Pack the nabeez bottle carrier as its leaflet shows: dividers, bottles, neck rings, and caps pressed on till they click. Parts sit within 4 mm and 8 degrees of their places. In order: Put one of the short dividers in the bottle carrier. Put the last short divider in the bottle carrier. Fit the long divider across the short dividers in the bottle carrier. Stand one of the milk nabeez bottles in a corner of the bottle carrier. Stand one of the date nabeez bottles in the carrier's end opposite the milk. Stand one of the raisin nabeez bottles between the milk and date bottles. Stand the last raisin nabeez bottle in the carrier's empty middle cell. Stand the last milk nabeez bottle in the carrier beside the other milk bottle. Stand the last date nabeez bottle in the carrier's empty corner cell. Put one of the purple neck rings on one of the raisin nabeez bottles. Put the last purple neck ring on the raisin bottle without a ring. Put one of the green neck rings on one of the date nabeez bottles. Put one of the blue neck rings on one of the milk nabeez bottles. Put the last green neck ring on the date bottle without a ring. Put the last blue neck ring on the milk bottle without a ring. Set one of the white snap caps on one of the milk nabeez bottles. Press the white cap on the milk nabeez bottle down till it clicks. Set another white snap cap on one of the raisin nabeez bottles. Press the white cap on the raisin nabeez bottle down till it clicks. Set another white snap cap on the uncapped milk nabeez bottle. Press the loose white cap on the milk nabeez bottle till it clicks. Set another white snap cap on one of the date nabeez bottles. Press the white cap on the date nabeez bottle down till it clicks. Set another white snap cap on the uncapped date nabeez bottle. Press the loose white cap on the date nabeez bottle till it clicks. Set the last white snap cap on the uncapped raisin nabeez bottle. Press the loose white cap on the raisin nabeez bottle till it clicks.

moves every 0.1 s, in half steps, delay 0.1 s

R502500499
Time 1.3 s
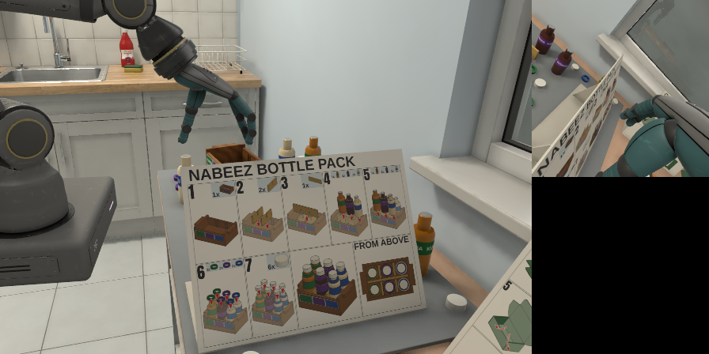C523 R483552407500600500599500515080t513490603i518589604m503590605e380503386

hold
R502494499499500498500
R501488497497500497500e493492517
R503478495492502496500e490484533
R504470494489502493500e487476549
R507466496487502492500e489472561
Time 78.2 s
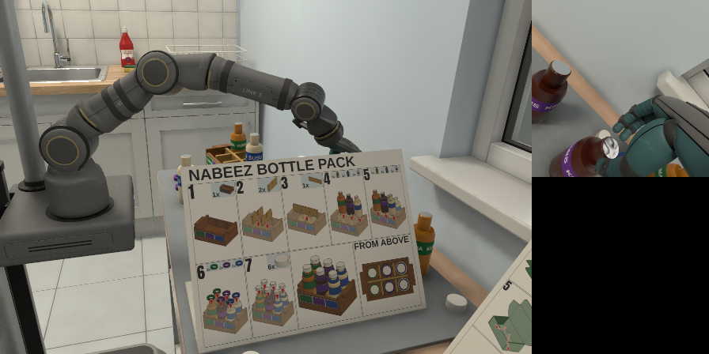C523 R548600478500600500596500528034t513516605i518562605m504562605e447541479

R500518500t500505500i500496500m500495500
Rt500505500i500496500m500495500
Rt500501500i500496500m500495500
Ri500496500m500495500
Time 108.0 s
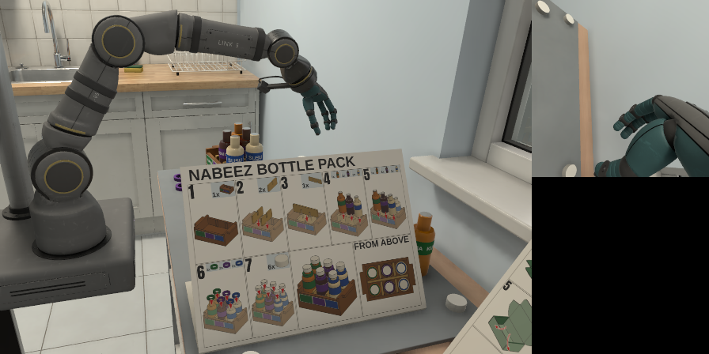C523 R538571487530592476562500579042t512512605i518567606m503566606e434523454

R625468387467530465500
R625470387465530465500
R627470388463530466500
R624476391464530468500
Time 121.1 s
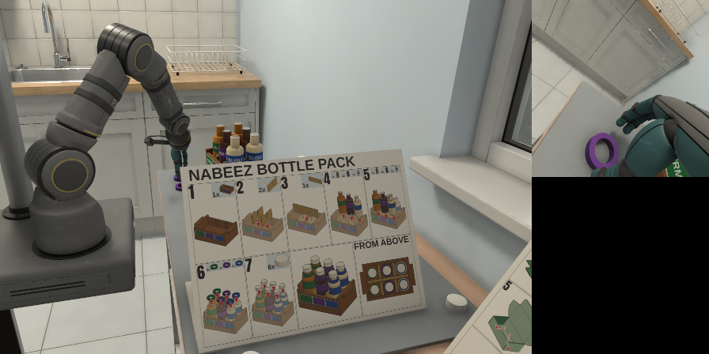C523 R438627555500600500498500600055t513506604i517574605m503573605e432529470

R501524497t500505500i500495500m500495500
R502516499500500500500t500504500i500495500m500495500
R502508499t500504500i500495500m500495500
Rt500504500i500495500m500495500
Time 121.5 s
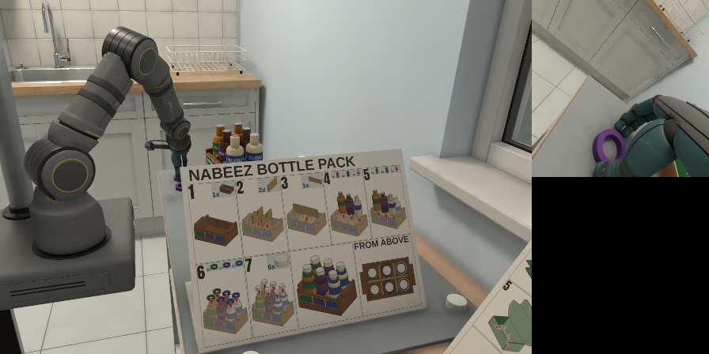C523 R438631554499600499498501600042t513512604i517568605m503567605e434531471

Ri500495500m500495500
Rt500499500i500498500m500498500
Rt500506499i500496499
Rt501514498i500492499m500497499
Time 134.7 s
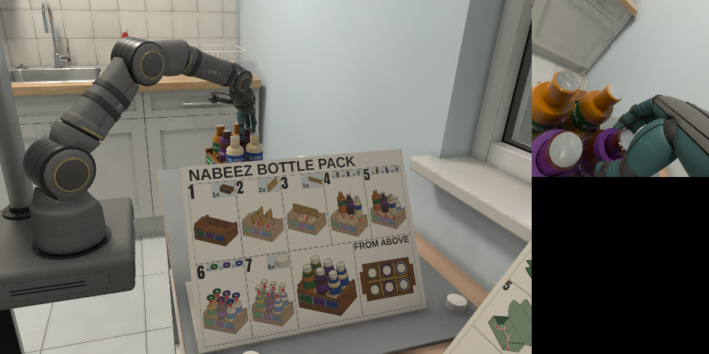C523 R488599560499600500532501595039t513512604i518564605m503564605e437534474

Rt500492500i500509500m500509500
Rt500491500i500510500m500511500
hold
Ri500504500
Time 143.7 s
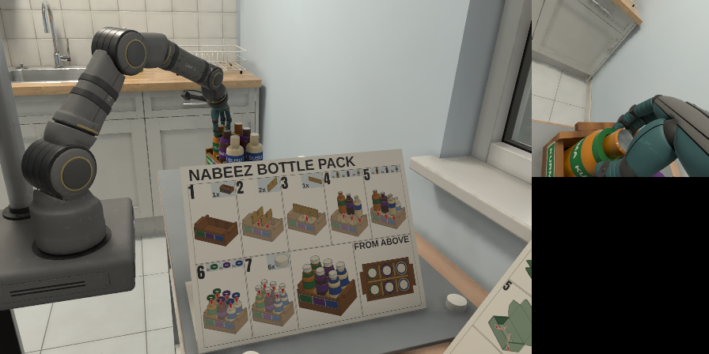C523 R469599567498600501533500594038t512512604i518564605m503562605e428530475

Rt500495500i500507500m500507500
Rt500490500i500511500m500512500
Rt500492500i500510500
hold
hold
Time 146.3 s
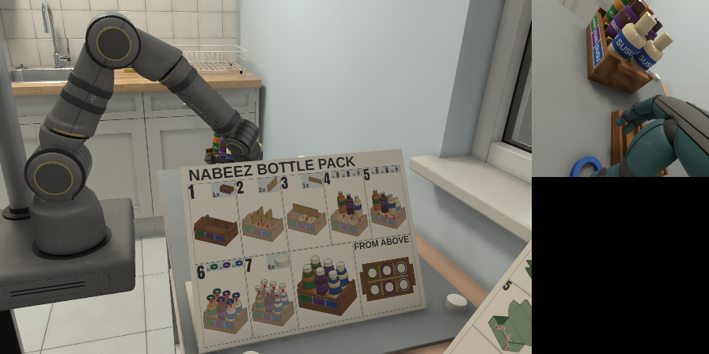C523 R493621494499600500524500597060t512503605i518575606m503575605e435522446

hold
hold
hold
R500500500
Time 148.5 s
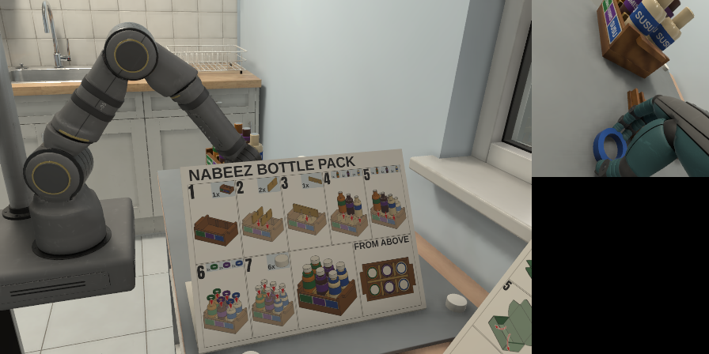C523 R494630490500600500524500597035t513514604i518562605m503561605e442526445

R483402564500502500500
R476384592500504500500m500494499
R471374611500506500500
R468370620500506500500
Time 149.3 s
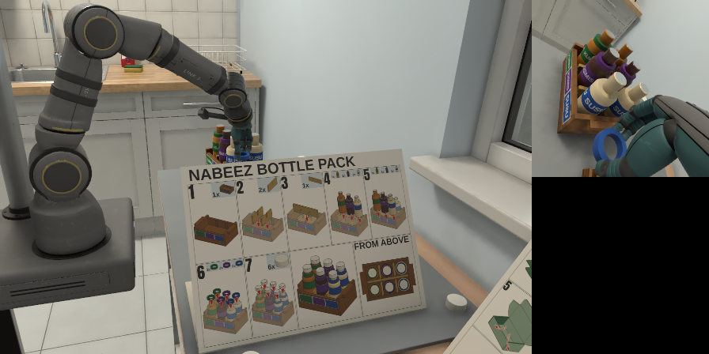C523 R487596520500600500528500596035t513514604i518562605m503561605e425518451

R471432609500506500500
R477470588500506500500
R485506564
R492524539
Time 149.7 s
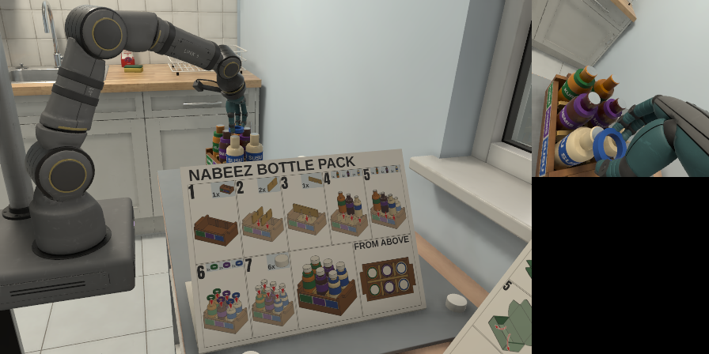C523 R482586536500600499531501595035t513514604i518562605m503561605e424519456

R496522518
hold
hold
hold
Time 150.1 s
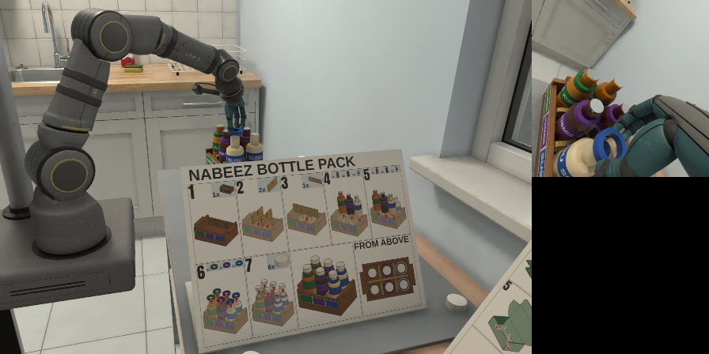C523 R481589540500600500532500595035t513514604i518562605m503561605e425520458

hold
R502504499
R502508499
R502518499499500498500
R502524499
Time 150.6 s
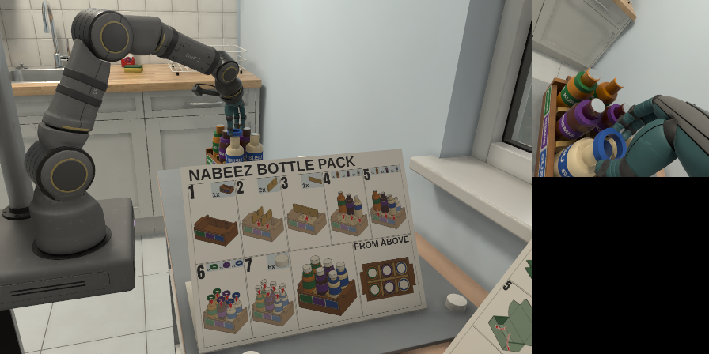C523 R481590540500600500532500595035t513514604i518562605m503561605e426520459

R501534497
R501540497
R501540497
R501534497
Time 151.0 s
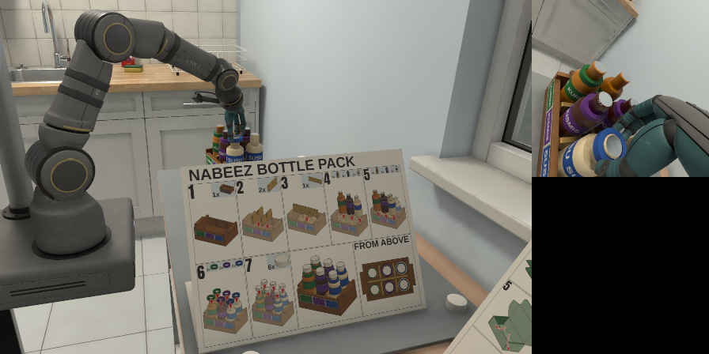C523 R482595540501600499532500595035t513514604i518562605m503561605e427521459

R502524499
R499518498
hold
hold
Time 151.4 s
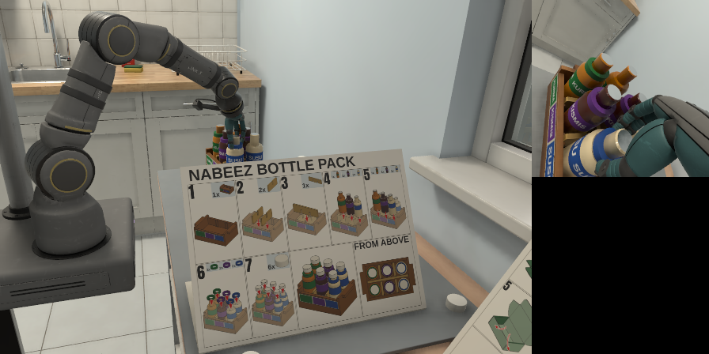C523 R482599540501600499532500595035t513514604i518562605m503561605e428522460

Rt500515497
Rt500517497i499488498m501493498
Rt500519496i499487497
Rt501520496m500492498
Rt501510499i499493499m500496499
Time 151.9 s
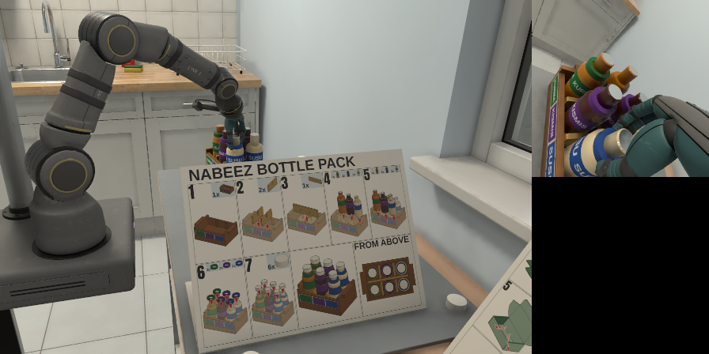C523 R481599540501600500532500595034t512514604i518561606m504561605e428522460

Rt501500500i500501500m499500500
Rt500499500m500501500
Rt500499500i500502500m500502500
Rt500498500i500502500m500503500
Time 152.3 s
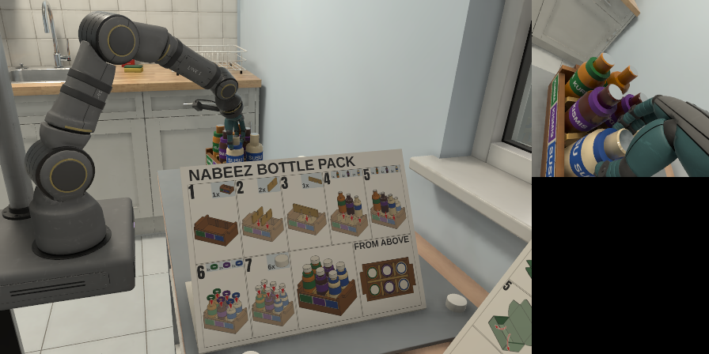C523 R481599540501600499532500595038t512512604i518563606m503562605e428522460

R502500499t500498500i500503500m500503500
Rt500492500i500509500m500510500
Rt500491500i500511500m500512500
Rt500493500
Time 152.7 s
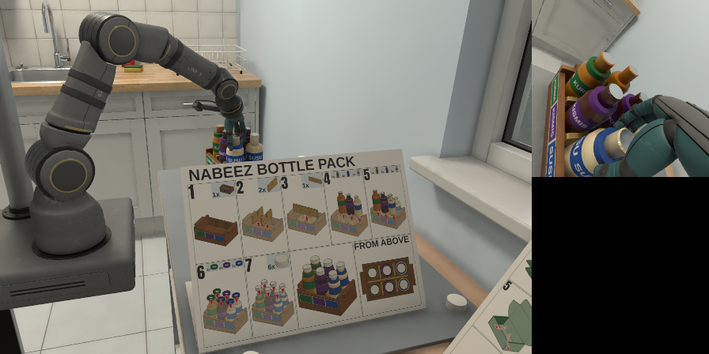C523 R481600540501600499532500595048t512508605i518569606m503568606e428522460

hold
hold
hold
R501484497
R503458495
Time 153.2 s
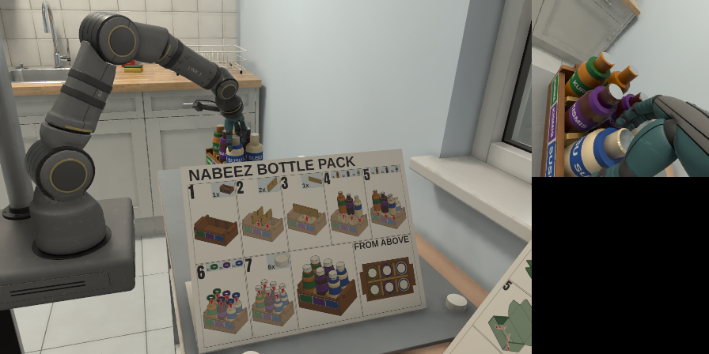C523 R481600540501600499532500595060t512503604i518575606m503576605e428522460

R507430477500504500500
R517414444501512502500
R529432404501520502500
R539476369501526502500
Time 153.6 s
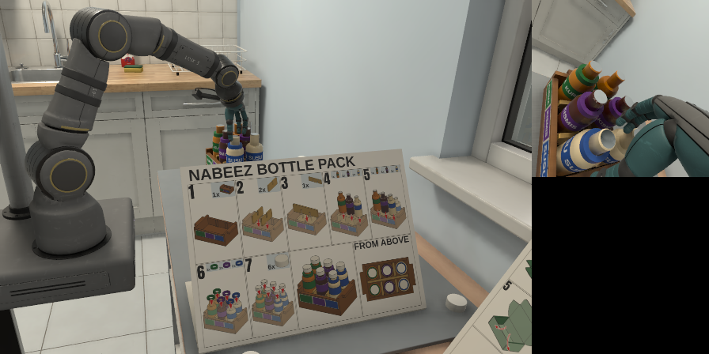C523 R483590536501600500535500594060t512502604i518575606m503576605e425520458

R543524349500530500500
R546554339500532500500
R547568337500532500500
R547572337501532502500
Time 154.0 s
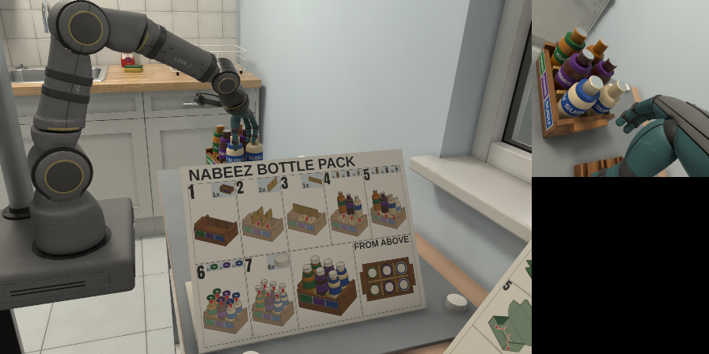C523 R489592513501600500549500587060t512502604i518575606m503576605e419516449

R547574337501532502500
R545574337501532502500
R545574337498532501500
R545576337498532501500
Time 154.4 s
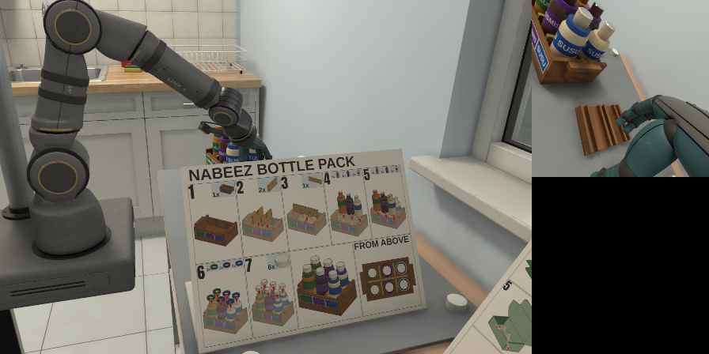C523 R496604488500600501563499577060t512502604i518575606m503576605e419516444

R543582344498530501500
R541590356500528500500
R533592384500522500500e570526489
R523586423500516500500
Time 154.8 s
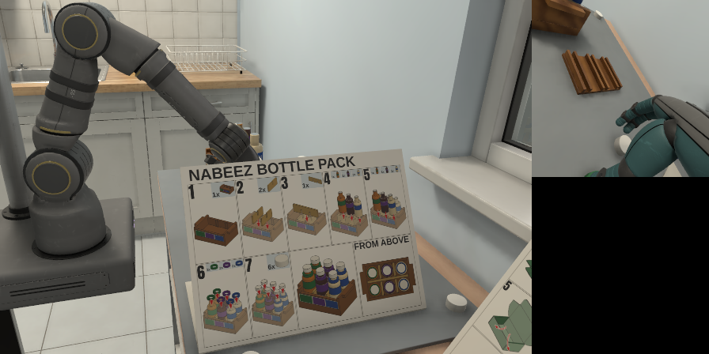C523 R503617464500600501575500566060t512502604i518575606m503576605e426517442

R511564458
R505538484
hold
hold
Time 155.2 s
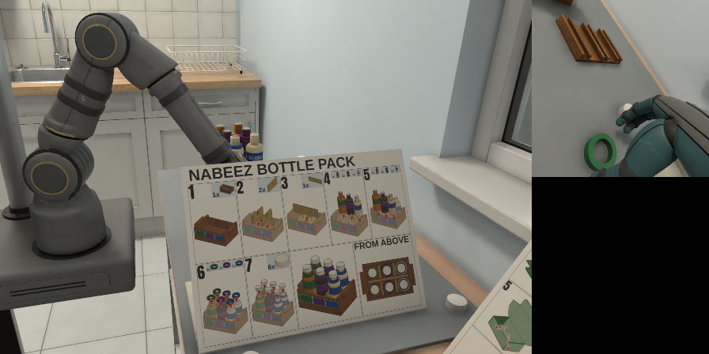C523 R505627457500600501578500562060t512502604i518575606m503576605e434521440

hold
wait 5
R501510502498500501500t500505500i500496500m500495500
R501520502
R501526502497500499500m500495500
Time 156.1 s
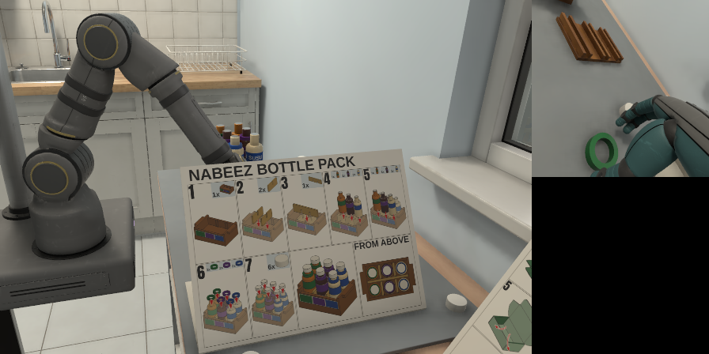C523 R505627457500600501578500562057t512504605i518574606m503574605e435521441

R502526499t500505500i500496500m500495500
Rt500504500i500496500m500495500
Rt500504500i500496500m500495500
Rt500504500i500495500m500495500
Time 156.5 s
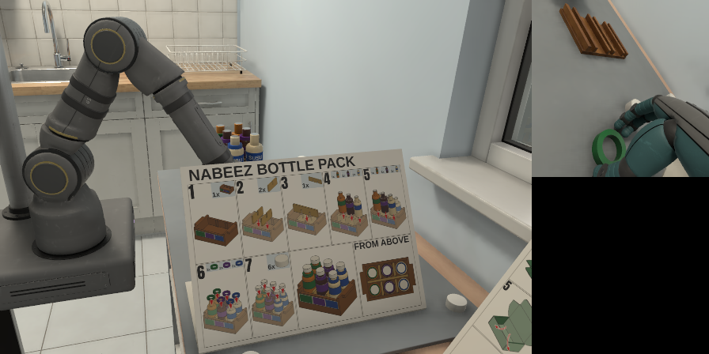C523 R505631457500600500578500562046t512509605i518569606m503568605e438523440

Rt500504500i500495500m500495500
R500500500t500504500i500495500m500494500
Rt500504500i500494500m500495500
Rt500499500i500494500m500497500
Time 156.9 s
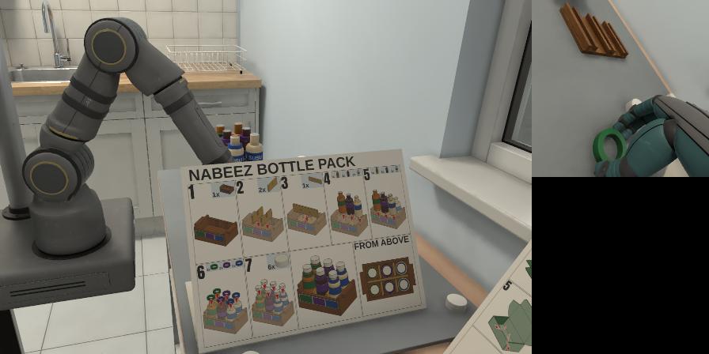C523 R505631457500600500578500562038t512513605i518564606m503562606e438523440

Rt501505499i500497499m500499499
Rt501513498i499494498m500497498
R501496502t502521496i499491497m500495498
R499478511500498500500t501520496i499489497
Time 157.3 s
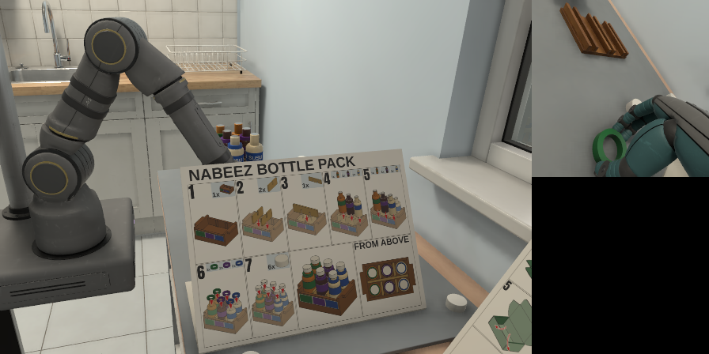C523 R505631457500600500578500562036t513513604i518562605m503561605e438523440

R494456527500496500500t501520496i500487498m501493499
R487436563500492500500
R481422601500490500500
R474418631500486500500i499487497m500493498
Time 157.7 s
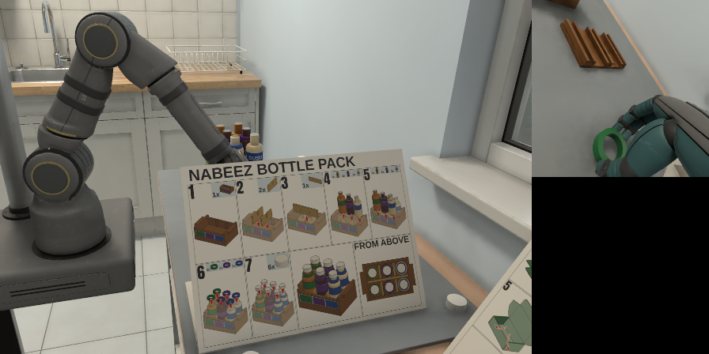C523 R504625463500600500577500564034t512514604i518562606m504561605e434521441

R471418647500484500500
R468418652501484502500
R469418654501484502500
R469418654501484502500
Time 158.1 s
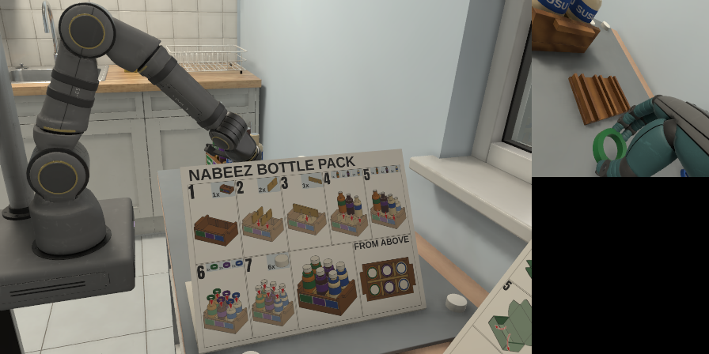C523 R499612485500600499571500570034t512514604i518562605m503561605e425517446

R470418656502484499500
R469418654502484499500
R469420654502484499500
R470422656500484500500
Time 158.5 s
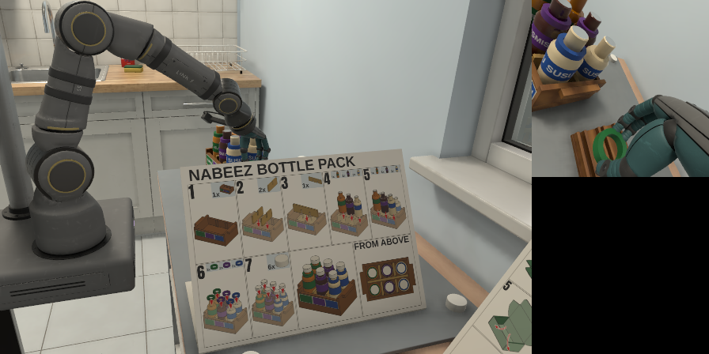C523 R495599509500600499564500576034t512514604i518562605m503561605e421517450

R468428658500484500500
R467438661500482500500
R466450665502482499500
R465466668503482501500
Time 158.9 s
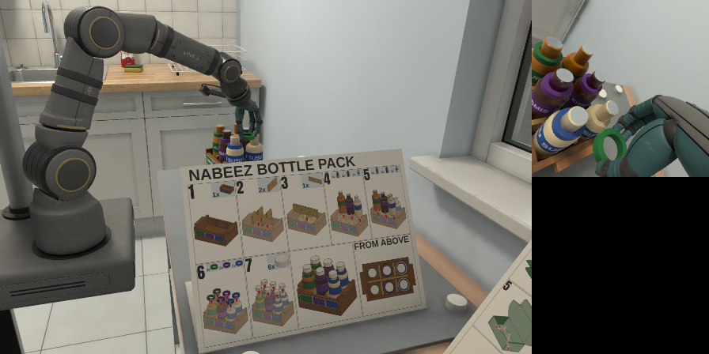C523 R490588534500600499557501582034t512514604i518562605m503561605e422519458

R466480669502482499500
R467494667502482499500
R468504656502482499500
R475518622
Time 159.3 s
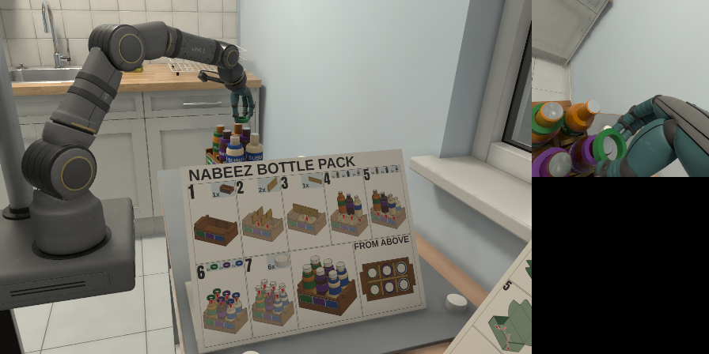C523 R485585561500600499549501587034t512514604i518562605m503561605e427528472

R483526582503492501500
R492522540502496499500
R499512515
R501504504
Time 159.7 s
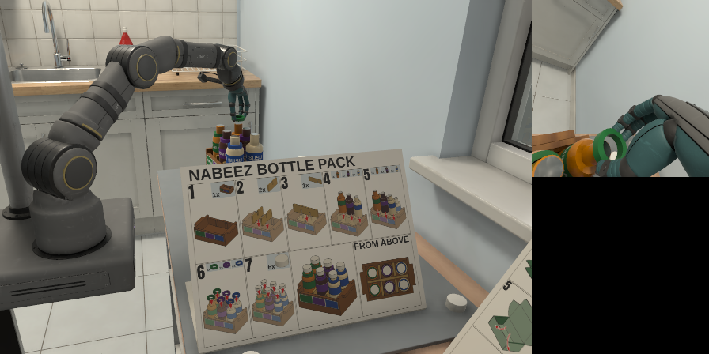C523 R482589574500600499545501589034t512514604i518562605m503561605e431539483

hold
hold
hold
Rt503520496
hold
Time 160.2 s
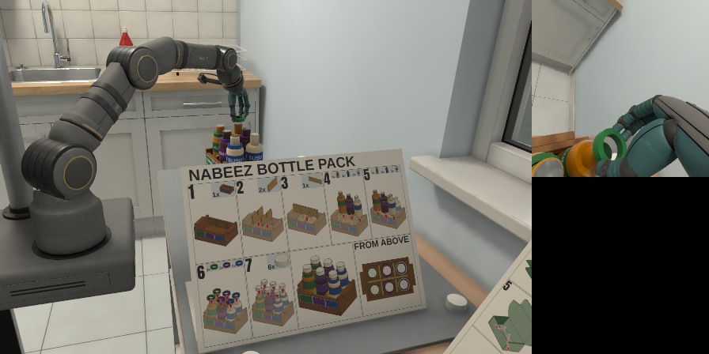C523 R482589575500600500544500590034t512514604i518562605m503561605e431539484

R501498496
hold
hold
hold
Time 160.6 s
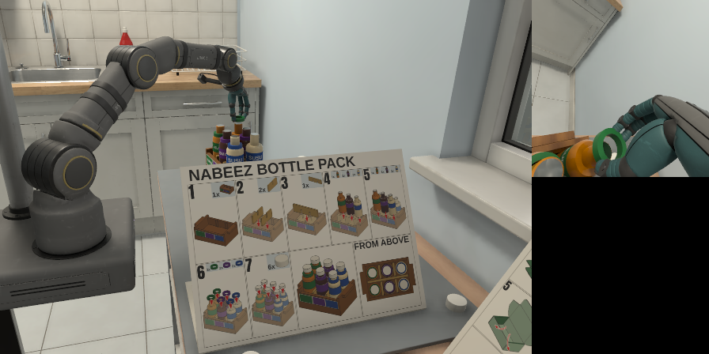C523 R482589574500600500544500590034t513514604i518562605m503561605e431539483

hold
R503504497501500502500
R503508497
R503518497
R501524497
R501532497
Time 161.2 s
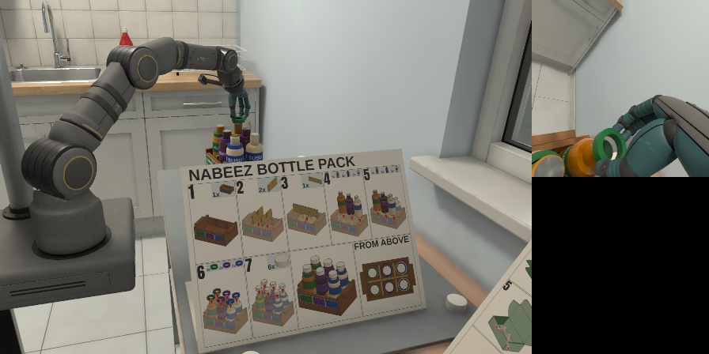C523 R482590574500600500544500590034t513514604i518562605m503561605e431539483

R501538497e496504506
R501538497
R501534497
R499524498
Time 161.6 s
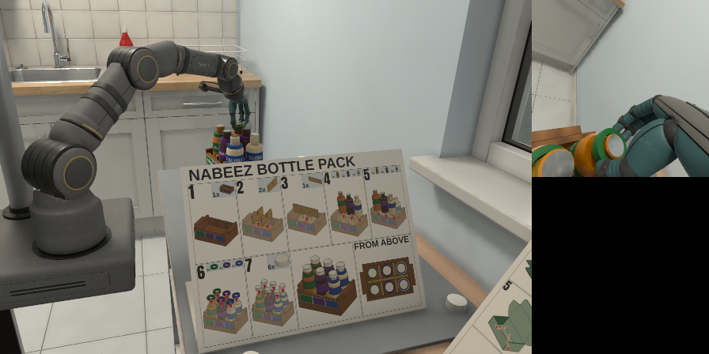C523 R482596574500600500544500590034t513514604i518562605m503561605e431540484

R502516499
R500510500t501520496
hold
hold
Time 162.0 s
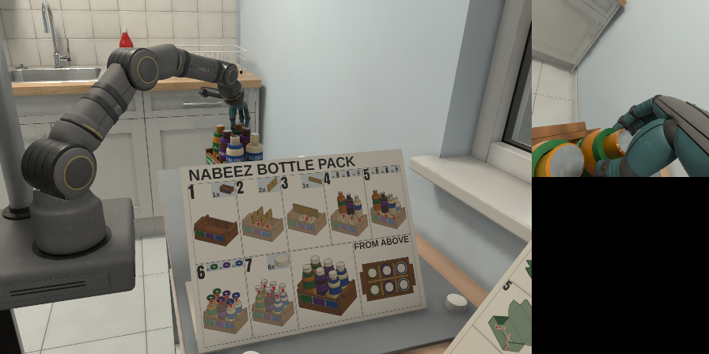C523 R482599574500600500544500590034t513514604i518562605m503561605e431540484

R501500497
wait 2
Rt500510499i500494499m500497499
Rt499500500i500499500m500499500
Rt500499500i500501500m500501500
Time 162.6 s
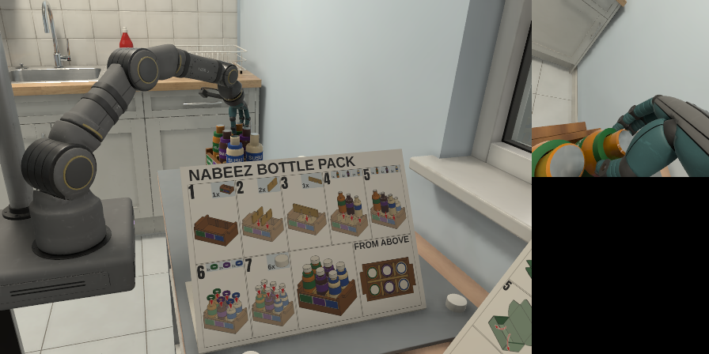C523 R482599574500600500544500590034t513514604i518562605m503561605e431540485

Rt500499500i500502500m500502500
Rt501499500i500503500m500503500
Rt500498500i500503500m500503500
Rt500493500i500509500m500510500
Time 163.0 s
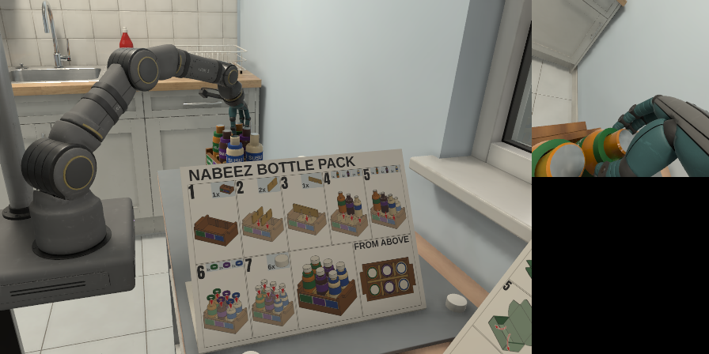C523 R482600574500600500544500590039t512511605i518564606m503563605e431540485

Rt500490500i500511500m500512500
Rt500493500
hold
hold
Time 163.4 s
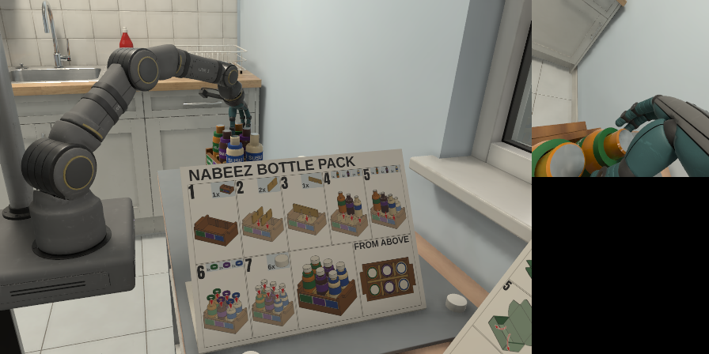C523 R482600574500600500544500590059t512503605i518575606m503574605e431540485

hold
R499488498
R499470498
R499462498
R501470497
hold
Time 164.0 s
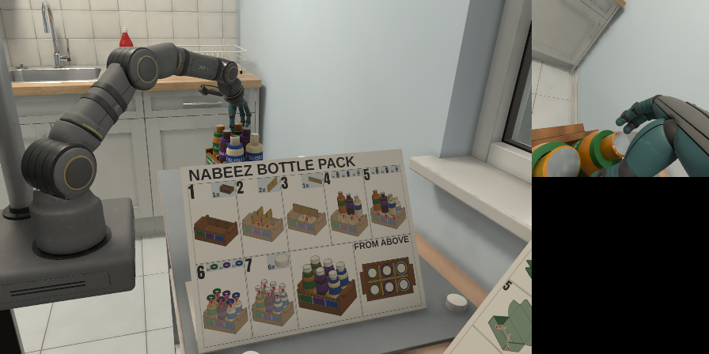C523 R482597574500600500544500590060t512503605i518576606m503575605e431540484

hold
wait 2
Ri499501500m501500500
Rt500497500i498504500m501489497
Rt501492500i497509500m501471484
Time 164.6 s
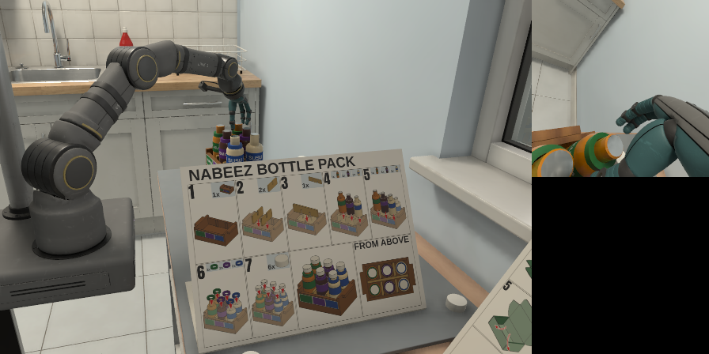C523 R482595574500600500544500590060t512503605i518576606m503575605e431539484

Rt501489499i496511499m501464468
Rt500489499i496509498m501472464
hold
Ri499502499
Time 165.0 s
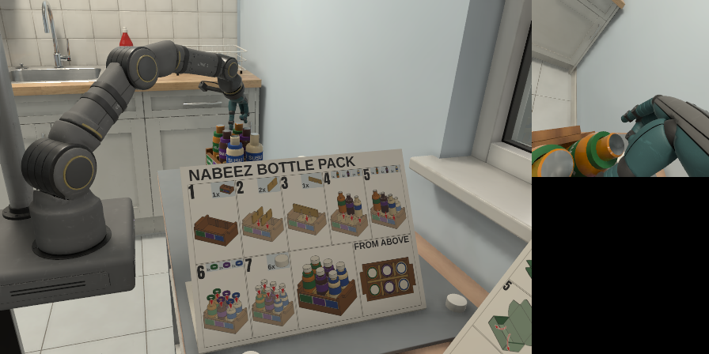C523 R482595574500600500544500590058t513493604i514587605m504540578e431539484

Rt500499500m501499495
Rm500500496
hold
hold
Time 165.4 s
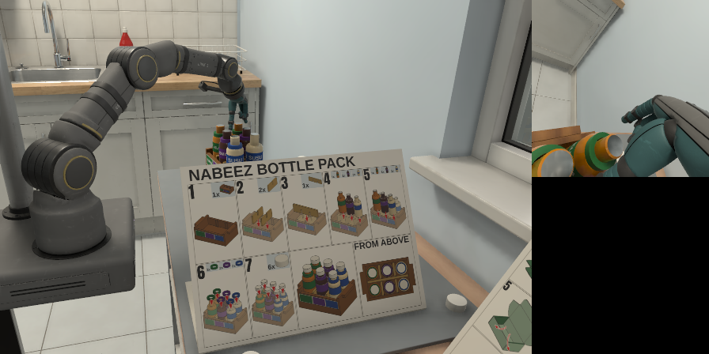C523 R482595574500600500544500590059t512489603i513586605m505536564e431539484

R506474492t500505501i500494500
R510454480499502498500t500511501i500489500
R527446453498506494500t500508501i500492500
R541456427497508492500t500506500i500496500
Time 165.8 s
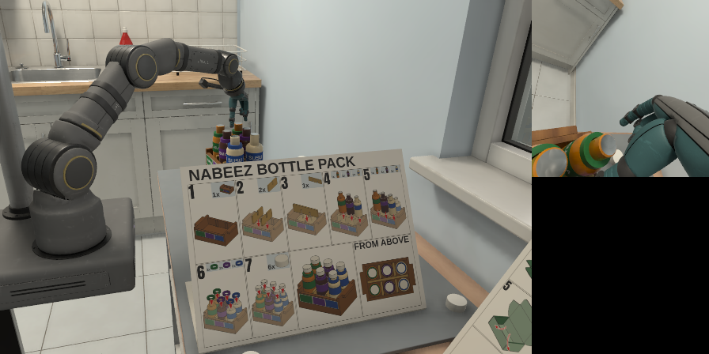C523 R483591573500600500545500589048t513496605i513578605m505536563e431539483

R551474412495510491500t500505500i500499500
R554490404495512491500t500503500i500495500
R561508393492514488500t500509501i500489500m501500498
R570520375491516486500t500502500i500498500m501500500
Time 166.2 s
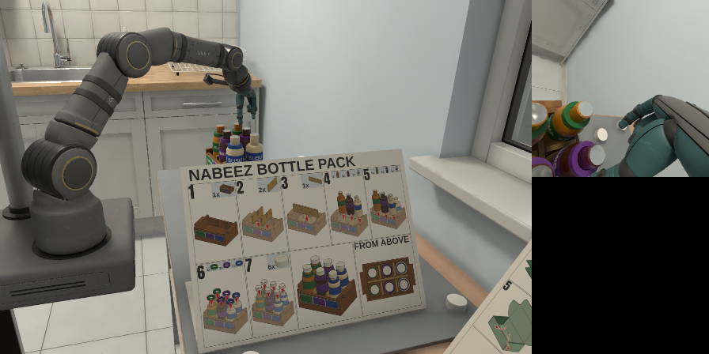C523 R490587560505600497550500587041t513502605i513574605m505536563e429532477

R579534362491516486500i500503500
R582542355491516486500m500500501
R582550355489518487500t500498500
R582554355489518485500t500499500
